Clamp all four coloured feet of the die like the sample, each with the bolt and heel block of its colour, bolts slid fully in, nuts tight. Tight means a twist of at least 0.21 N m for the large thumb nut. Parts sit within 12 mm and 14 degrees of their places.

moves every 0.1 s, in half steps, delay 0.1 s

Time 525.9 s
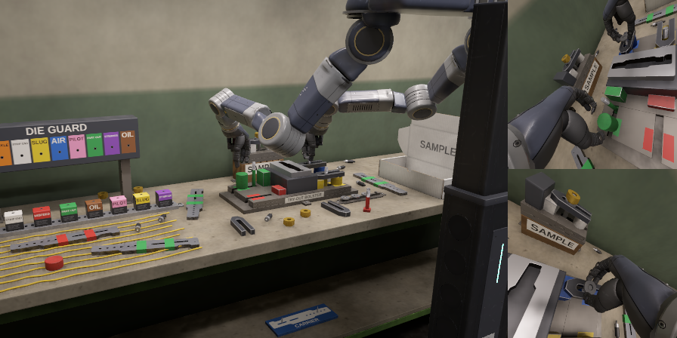C515 R551601653500600500478500597022t515529624i524565625m507567625r490543556l478541551e637549627 L491598622500600500471500404051t515487625i524420626m506420626r490460566l478461560e521557533

hold
hold
hold
Rt500507498i500497499m500496499 L508468497500502500500t500491500i500509500m500509500
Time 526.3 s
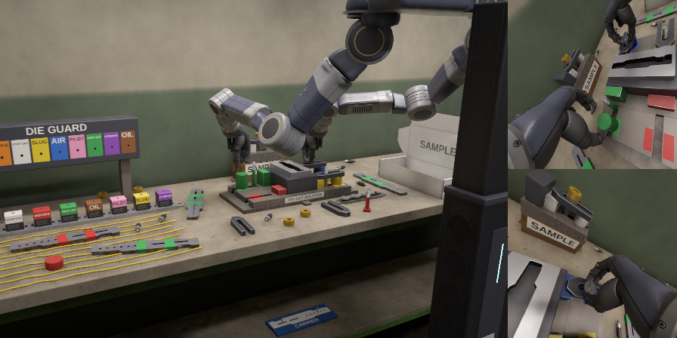C515 R551603653500600500478500597022t515529624i524565625m507567625r490543556l478541551e636549626 L491598622500600500471500404051t515487625i524420626m506420626r490460566l478461560e521557533

R503498499500498500500t501500500i500499500m500499500 L522440493500506500500t500488500i500513500m500513500
R504498497500500500500t500498500i500502500m500501500 L554444483500516500500t500496500i500502500m500505500
Rt500498500i500503500m500503500 L585468472500526500500t501493499i500504499m500504499r500500499l501500499
Rt500497500i500504500m500504500 L603492468500532500500t500498499i500503499m500503499r499500500l501500500
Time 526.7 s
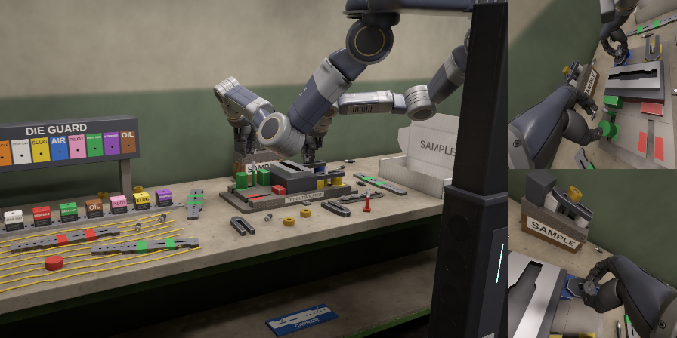C515 R551603653501600500477500597024t516527624i524566625m507567625r490543556l478541551e637549626 L496589620500600500465500406033t515478625i524430626m506430626r490460566l478461560e520557532

R503494499t500494500i500505500m500506500r500499502l500499501 L608508466500534500500t500496500
R502474501m500503500r500497503l501498505e499488511 L610516467498534499500t500495499i500504499m500503499e538526479
R502450501r500498506l500499504e499482515 L608518466498534499500t501487497i499507498m500506498r500500497l500500498e537524481
R503444499r500499504l500499503e499482515 L608518466500534500500t500499500i500500501m500501500r501500500l500499500
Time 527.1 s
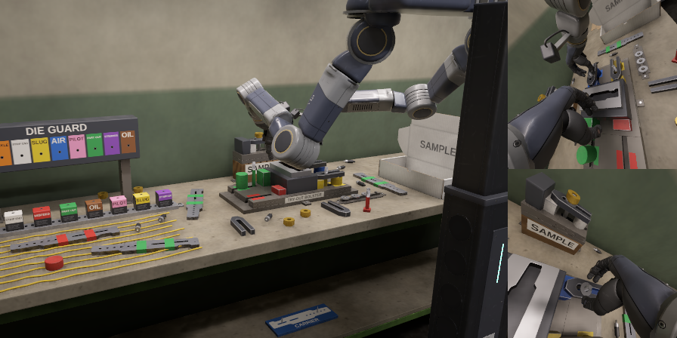C515 R551599653500600500478500597036t515522624i524572625m507573625r490541558l478540554e636548627 L521590612500600500441500419023t515472624i524434625m506434625r489460566l479461559e529564527

R504452497l501499504 L608516466500534500500t500497500i500501500m500502500r501500499l500500499
R503470499r500500502l501499504 L608516466498534499500t500507502i501496501m500497501r500500502l500500501
R503488499r500500502 L608518466498534499500t500505501m500497501
R503498499r500500502 L608518466500534500500
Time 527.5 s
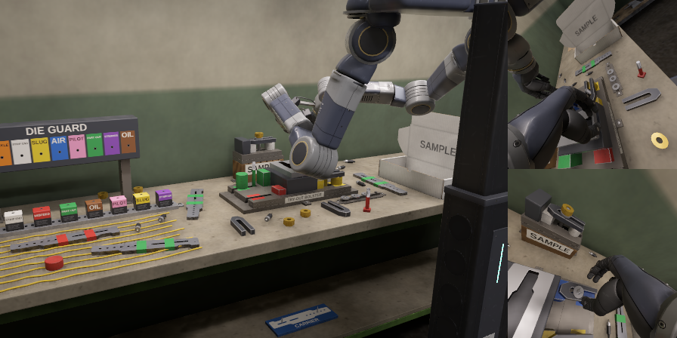C515 R551591653500600500478500598036t515521624i524572625m507573625r490540563l479539558e636545630 L544594605500600500422500437021t515471624i524434625m506435625r490460565l478461559e539570523

Rr500500502l500500501 L606516465500534500500
Rr500500502 L606516465498534499500
Rr500500502 L608518466498534499500
L609518464500534500500e567510492
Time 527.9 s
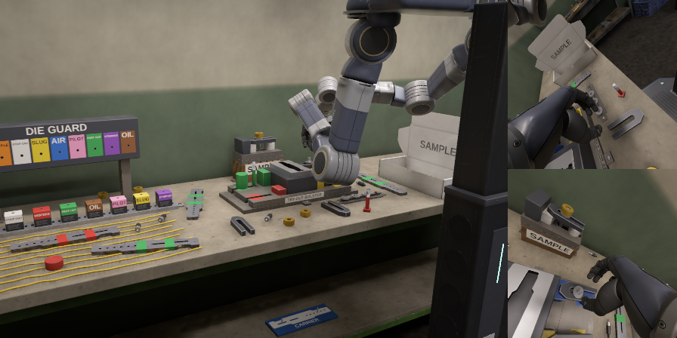C515 R551591653500600500478500597036t515521624i524572625m507573625r490540565l479539559e636545630 L565597599500600500410500456026t515474624i524432625m506433625r490460566l478461559e553574522

L603516466501532498500e586508495
L585512472501526498500e589502499
L564510477498520499500e570498500
L536508483497512501500e534498500
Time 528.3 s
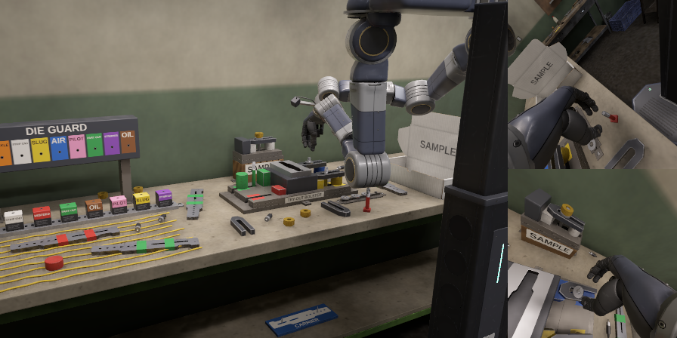C515 R551591653500600500478500597036t515521624i524572625m507573625r490540566l479539559e636545630 L588601592500600500402500480026t515474624i524432625m506433625r490460566l478461559e572575521

Le506500501
L500500496
hold
hold
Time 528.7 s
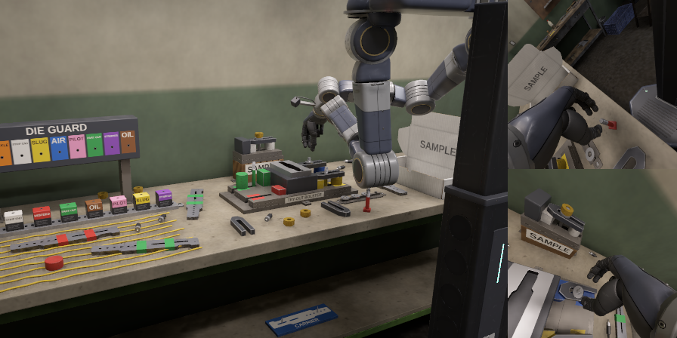C515 R551591653500600500478500597036t515521624i524572625m507573625r490540566l479539559e636545630 L590602591500600499401500483026t515474624i524432625m506433625r490460566l478461559e576575521

hold
hold
L502502496
hold
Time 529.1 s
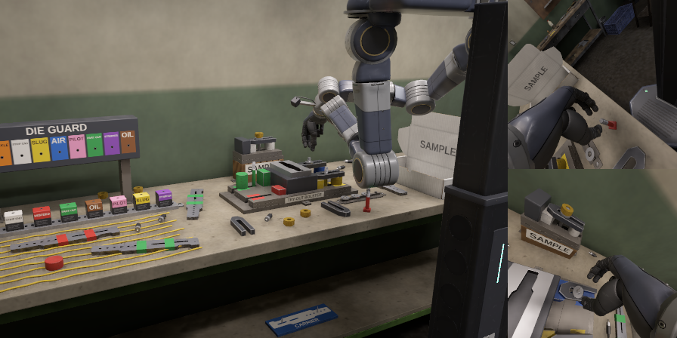C515 R551591653500600500478500598036t515521624i524572625m507573625r490540566l479539559e636545630 L590602591500600499401500483026t515474624i524432625m506433625r490460566l478461559e576575521

hold
hold
L501522498502498501500
L501546498502496501500
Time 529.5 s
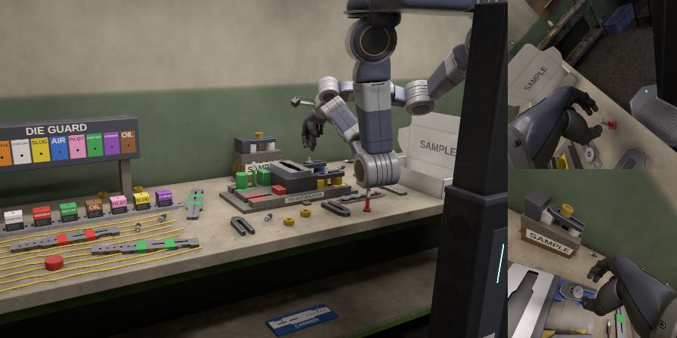C515 R551591653500600500478500597036t515521624i524572625m507573625r490540566l479539559e636545630 L590603591500600500402500483026t515474624i524432625m506433625r490460566l478461559e577575521

L504556497
L501554498500500500500
L499552497
L499544497
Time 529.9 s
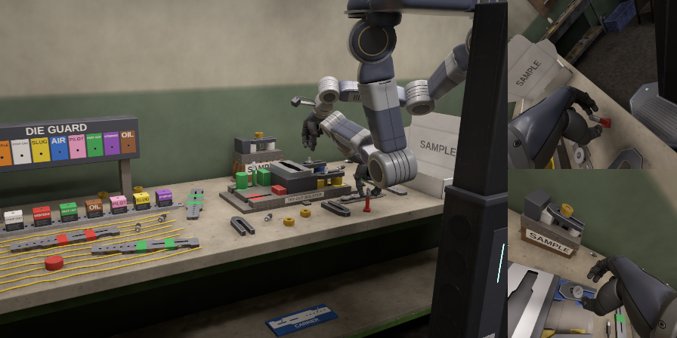C515 R551591653500600500478500597036t515521624i524572625m507573625r490540566l479539559e636545630 L590615591500600500402500481026t515474624i524432625m506433625r490460566l478461559e586573519

L502526496
hold
hold
hold
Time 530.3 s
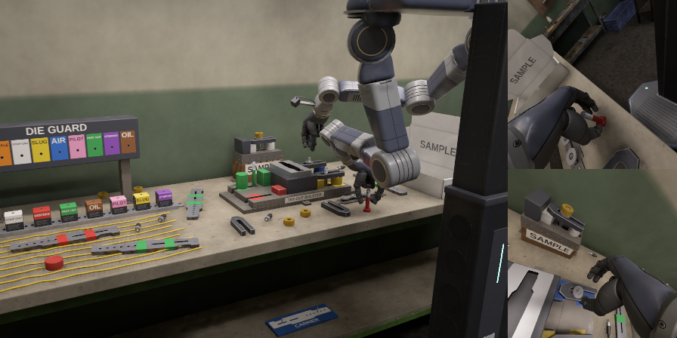C515 R551591653500600500478500597036t515521624i524572625m507573625r490540566l479539559e636545630 L590619591500600500402500481026t515474624i524432625m506433625r490460566l478461559e588573519

hold
hold
L498498499
hold
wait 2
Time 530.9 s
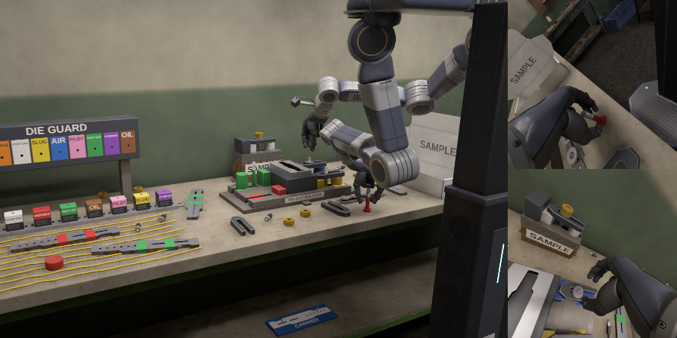C515 R551591653500600500478500597036t515521624i524572625m507573625r490540566l479539559e636545630 L590619591500600500402500481026t515474624i524432625m506433625r490460566l478461559e587573519

Lt500495500i500505500m500505500
L501500498500498500500
Lt500495500i500505500m500505500
L501500498500500500500t500496500i500505500m500505500
Lt500496500i500505500m500505500
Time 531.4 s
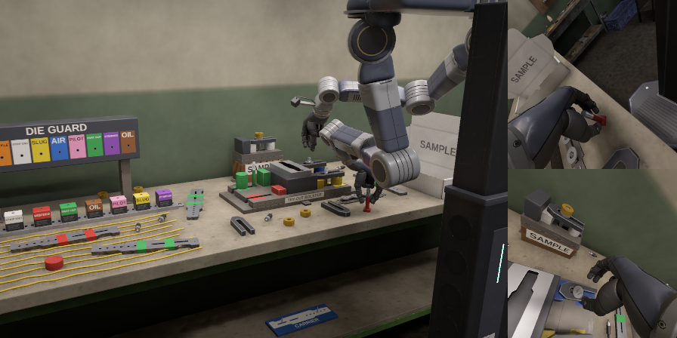C515 R551591653500600500478500597036t515521624i524572625m507573625r490540566l479539559e636545630 L590619591500600500402500480015t515469624i524438625m506438625r490460566l478461559e587573519

Lt500496500i500505500m500505500
Lt500496500i500505500m500505500
L501498498t500496500i500506500m500506500
Lt500501500i499506500m500501500
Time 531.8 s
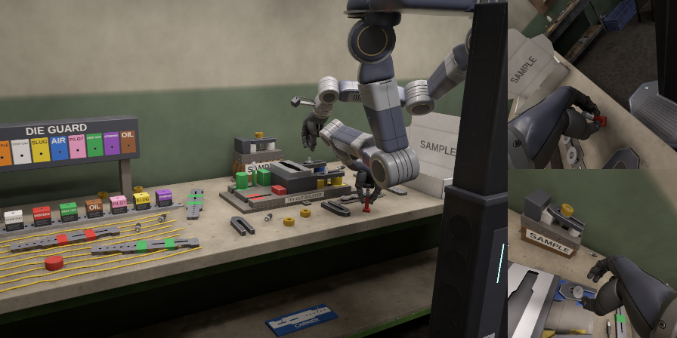C515 R551591653500600500478500597036t515521624i524572625m507573625r490540566l479539559e636545630 L590619591500600500402500481006t515465625i524444626m507444626r490460566l478461559e587573519

Lt500496499i499502499m500502499r500500499
Lt501490497i499502498m499503498r500500498l501500498
L501498498t501488496i499502498m499504498r500500497
L501486498t501491497m500503498r500500497l501499497e501500503
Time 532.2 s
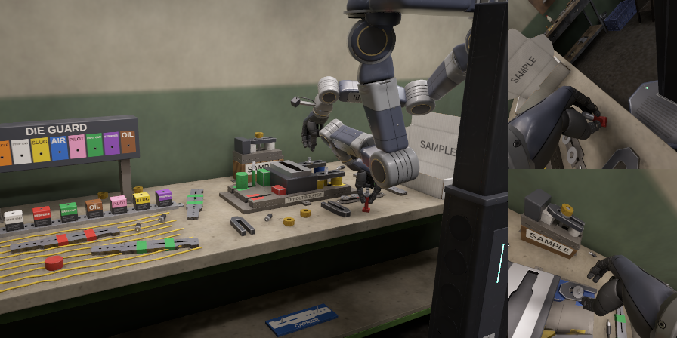C515 R551591653500600500478500597036t515521624i524572625m507573625r490540566l479539559e636545630 L590619591500600500402500481004t515464624i524445626m506445626r490460565l479461558e587573519

L501470498i499506498m500505498r500500497e498500504
L496448498r500500497l501500498e486504506
L483434498500496500500t501492498i498507498r500500497l500500498e469508507
L447450497500486500500t501490497l500500498e466508509
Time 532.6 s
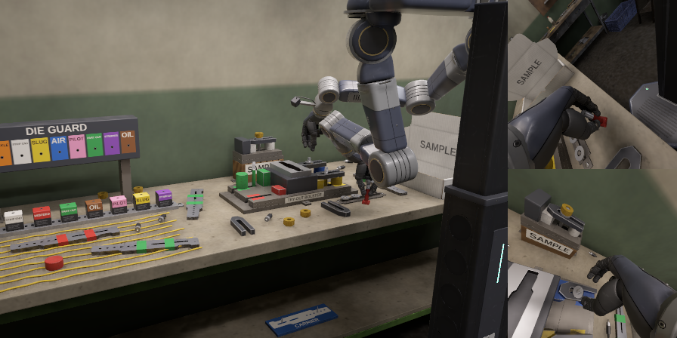C515 R551591653500600500478500597036t515521624i524572625m507573625r490540566l479539559e636545630 L589611592500600500402500480002t515463624i525445625m506446625r490460561l479460555e586573520

L412476499500480500500t501489497m500505498r500499497l500500498e463508510
L396490500500476500500l500499498e454508510
L394492499500474500500i498507497r500499498l500499498
L395492497500474500500r500499498
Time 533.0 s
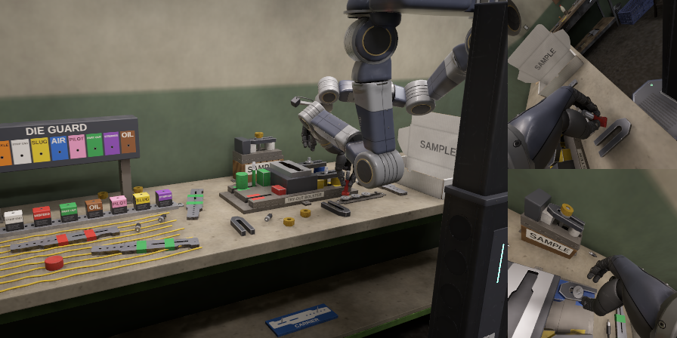C515 R551591653500600500478500597036t515521624i524572625m507573625r490540566l479539559e636545630 L570606592500600500406500465002t515463624i524445626m506446626r490459558l478460553e579575522

L397492498500474500500
L396492500500474500500t501489496r500499499l500499499
L396492500500476500500
L396490500501476503500
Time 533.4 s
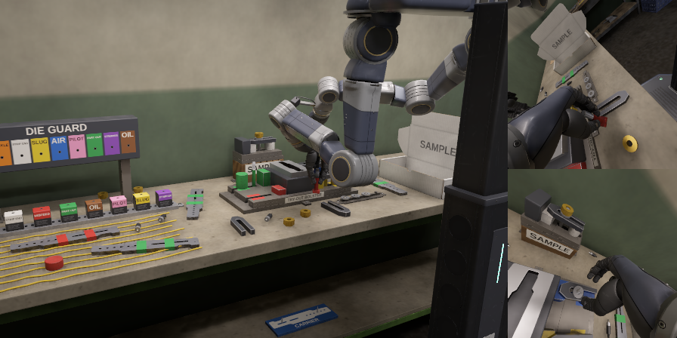C515 R551591653500600500478500597036t515521624i524572625m507573625r490540566l479539559e636545630 L547604592501600500415500448002t515463624i524445626m506446626r490458557l478459551e563575521

L398490501501474503500r499499499
L399490499500474500500
L399490499500474500500
L398490501502476501500
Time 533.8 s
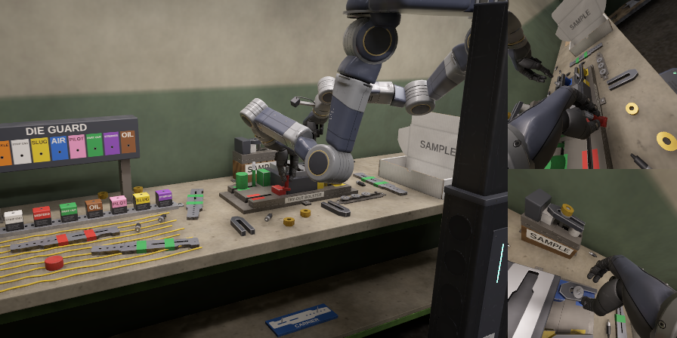C515 R551591653500600500478500597036t515521624i524572625m507573625r490540566l479539559e636545630 L524602592501600500426500432002t515463624i524445626m506446626r490457556l478458551e549573520

L398492501501476503500
L399492499499474502500
L403496499500476500500e443470502
L425526501502482501500
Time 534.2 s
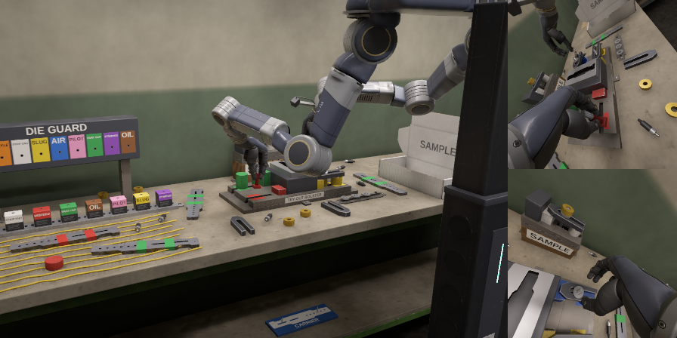C515 R551591653500600500478500597036t515521624i524572625m507573625r490540566l479539559e636545630 L504601592501600499439500421002t515463624i524445626m506446626r490457556l478458551e536568520

L451556499501488503500
L479564498499494502500
L496552498
L504528500
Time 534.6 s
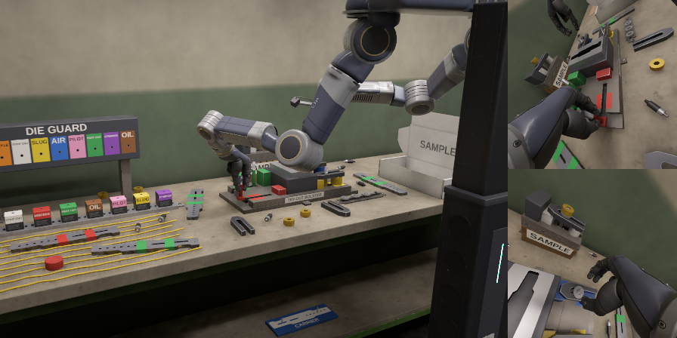C515 R551591653500600500478500597036t515521624i524572625m507573625r490540566l479539559e636545630 L491612592501600499447500415002t515463624i524445626m506446626r490457556l478458551e531565521

hold
hold
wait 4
L505496498
hold
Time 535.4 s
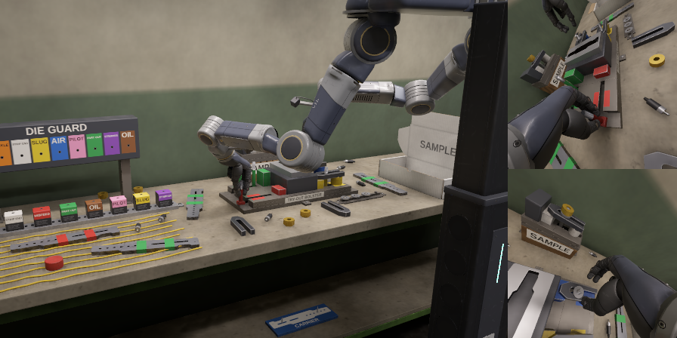C515 R551591653500600500478500597036t515521624i524572625m507573625r490540566l479539559e636545630 L492614592500600500447500415002t515463624i524445626m506446626r490457556l478458551e531565521

L504498500
hold
hold
L504500500507492499500
L506504501513486498500
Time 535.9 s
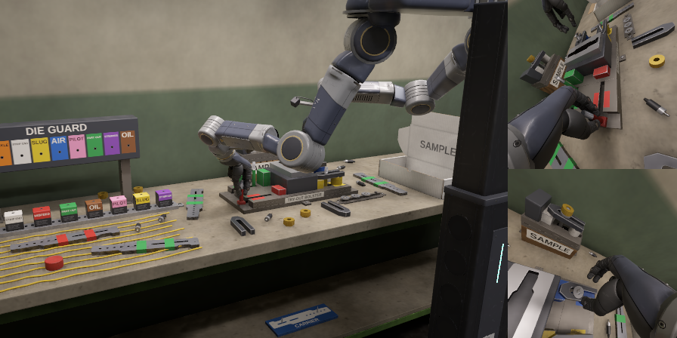C515 R551591653500600500478500597036t515521624i524572625m507573625r490540566l479539559e636545630 L492614592500600500447500415002t515463624i524445626m506446626r490457556l478458551e532565521

L504506500510490498500
L503506499504496500500
L503504499
Lt500490497i499507498m500505497
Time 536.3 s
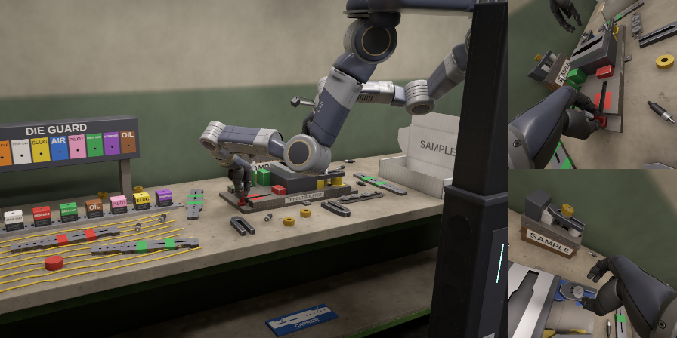C515 R551591653500600500478500597036t515521624i524572625m507573625r490540566l479539559e636545630 L492616593501600506453506412002t515463624i524445626m506446626r490457556l478458551e536567521

hold
hold
L503500499500498500500t500494498i499503499m500502499
Lt500499500i499500500m500500501
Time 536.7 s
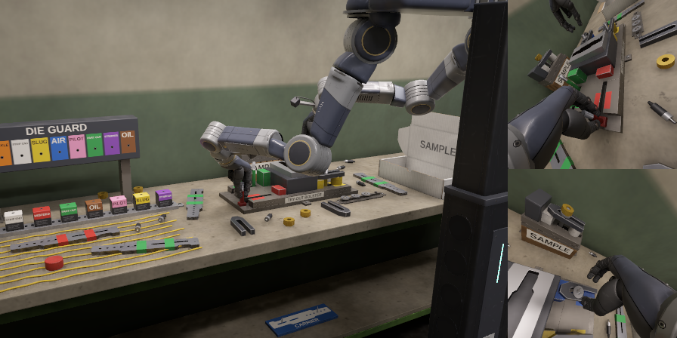C515 R551591653500600500478500597036t515521624i524572625m507573625r490540566l479539559e636545630 L492616593501600506453506412002t515463624i525445626m507446625r490457556l478458551e536567521

L503502499500500500500t500501500i499498500m500499500
L503502499500502500500t500503500i500497500m500497500
Lt500504500i500496500m500496500
L503498499500498500500t500508500i500491500m500490500r500501502l500501501
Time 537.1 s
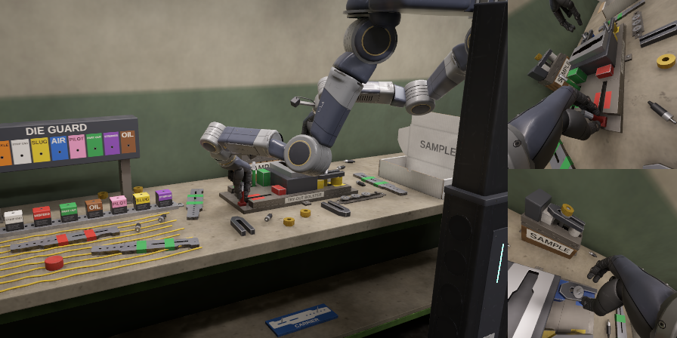C515 R551591653500600500478500597036t515521624i524572625m507573625r490540566l479539559e636545630 L492616593502600506453506412008t515466624i524442626m507443626r490457556l478458551e536568521

L503496499499486502500t500508500i500491500m500489500r501503503l500500503
L505496498497474501500t500505500m500492500r500502506l500501503
L505498498496464500500m500497500r500501504l501502506
L503498499496460500500r500500503
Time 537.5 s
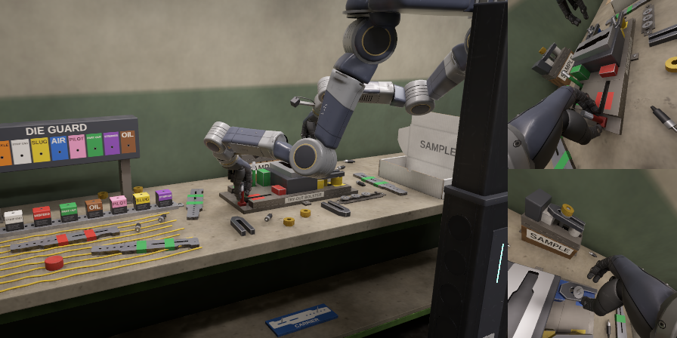C515 R551591653500600500478500597036t515521624i524572625m507573625r490540566l479539559e636545630 L493616593501600505465505406025t515473624i524433626m507432626r490460560l478459554e539569520

L503498499497458501500r500500502l500500503
L503498499497456501500r500500502l500500502
L503498499496456500500r500500502
L504498500496458500500r500500502
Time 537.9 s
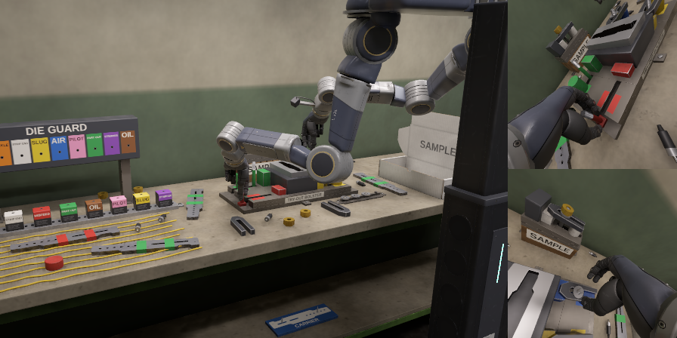C515 R551591653500600500478500598036t515521624i524572625m507573625r490540566l479539559e636545630 L493616592500600503493503400026t515474624i524432626m507432626r490460563l478460558e549573520

L504498500498464499500r500500502
L503498499498472499500
hold
L502500501500496500500
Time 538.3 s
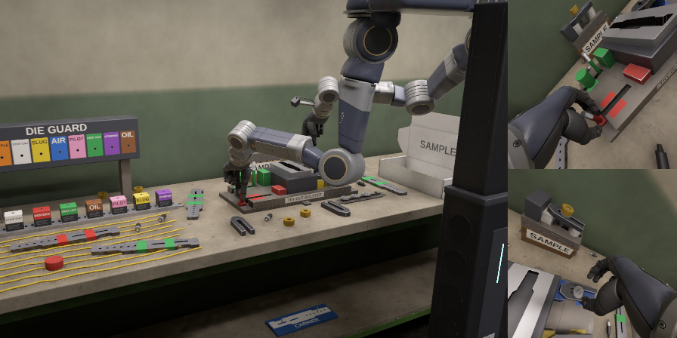C515 R551591653500600500478500597036t515521624i524572625m507573625r490540566l479539559e636545630 L493616592500600500521500402026t515474624i524432626m507432626r490460566l478461559e557574521

hold
hold
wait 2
L504498497t500495500i500507500m500506500
hold
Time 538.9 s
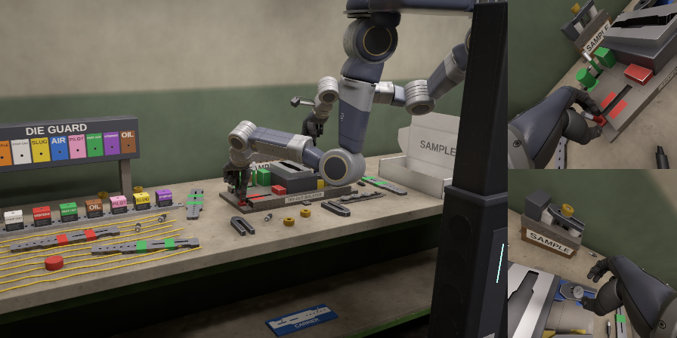C515 R551591653500600500478500597036t515521624i524572625m507573625r490540566l479539559e636545630 L493616593501600500522500402026t515474624i524432626m507432626r490460566l478461559e557574521

L502498496t500495500i499508499m500506500
Lt500495500i499508499m500506500
Lt500496500m500506500
L503498499499502502500t500495500i500505500m500506500
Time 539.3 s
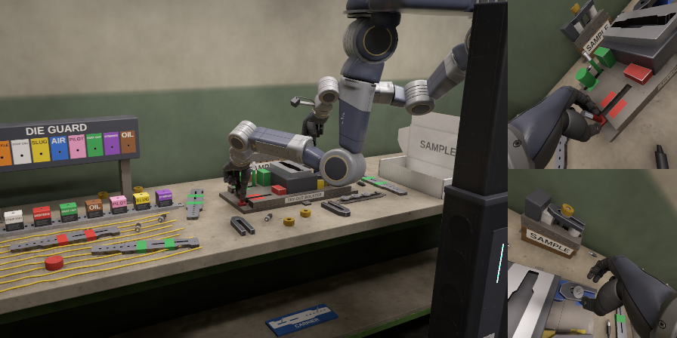C515 R551591653500600500478500597036t515521624i524572625m507573625r490540566l479539559e636545630 L493616592500600500522500402013t515468624i524441626m507439626r490460566l478461559e557574521

Lt500495500i500505500m500506500
L503498499500500500500t500499499i500501499m500502499
Lt501494498i499502499m499503498l501500500
Lt501489496i499503498m499504497r500500497l501500498
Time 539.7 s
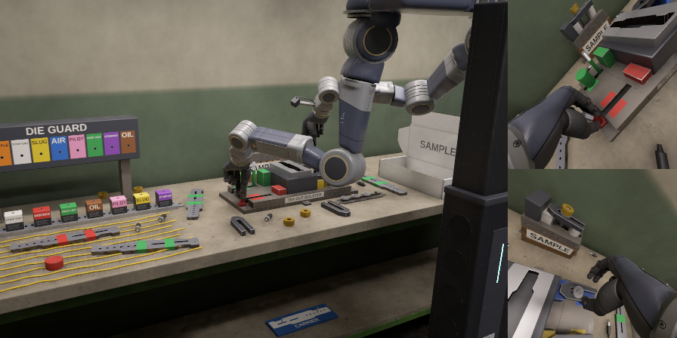C515 R551591653500600500478500597036t515521624i524572625m507573625r490540566l479539559e636545630 L493616592500600500521500402005t515465625i524446626m507445627r490460566l478461559e557574521

L503498499t501487496i499505498m499505497
Li499506498r500500497l501500497
L503494499m500505498r500500497
L503490499l501500498
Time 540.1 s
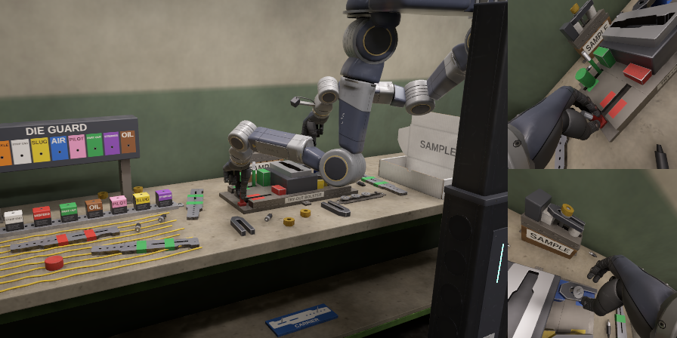C515 R551591653500600500478500597036t515521624i524572625m507573625r490540566l479539559e636545630 L493616592500600500521500402003t515463624i524446625m506445625r490460563l479461557e557574521

L503490499r500500497l500500498
hold
Lr500499497l500500498
hold
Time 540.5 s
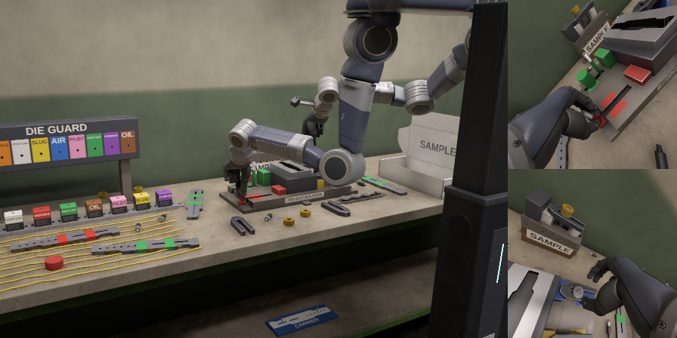C515 R551591653500600500478500597036t515521624i524572625m507573625r490540566l479539559e636545630 L493615592500600500521500402002t515463624i524446625m506445625r490460560l479460554e557574521

Lt500490497i498506498r500499498l500499498
L501500498506500501500
L501504498510500503500
L501506498507500504500r499499499l500499499
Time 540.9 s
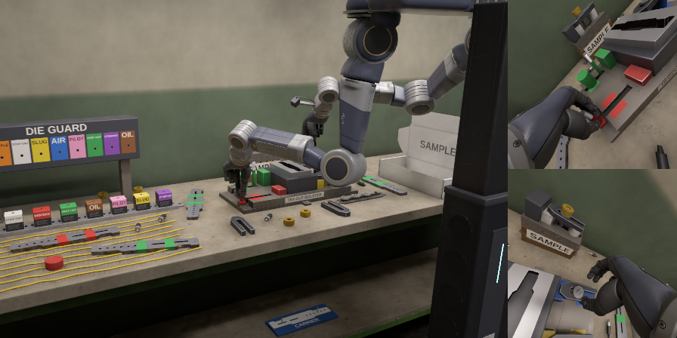C515 R551591653500600500478500597036t515521624i524572625m507573625r490540566l479539559e636545630 L493615592500600503521503402003t515463624i524446625m506445625r490459557l479460552e558575521

L503506499
L504502500
L508500502r500498499
L512502504
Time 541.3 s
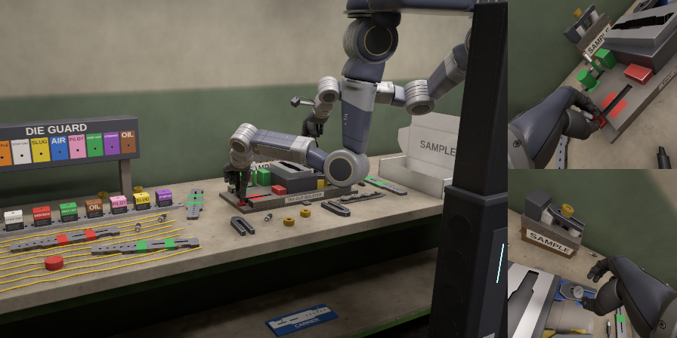C515 R551591653500600500478500597036t515521624i524572625m507573625r490540566l479539559e636545630 L493616593498600505521505402003t515463624i523446625m506445625r490458556l478459551e560575521

L515500506
L519500507
L519500508
L517500507
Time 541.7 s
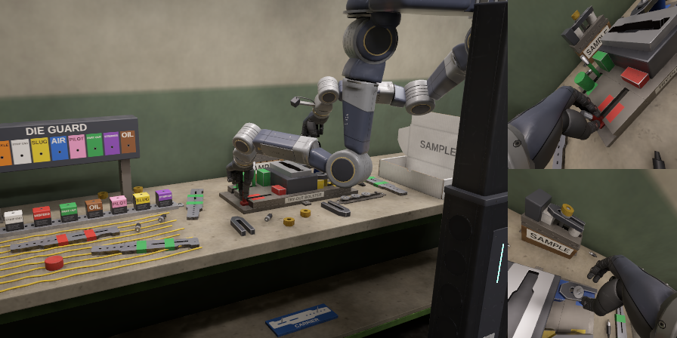C515 R551591653500600500478500597036t515521624i524572625m507573625r490540566l479539559e636545630 L495616594498600505521505402003t515463624i523446625m506445625r490457556l478459551e561575522

L515500506
L512500504
hold
hold
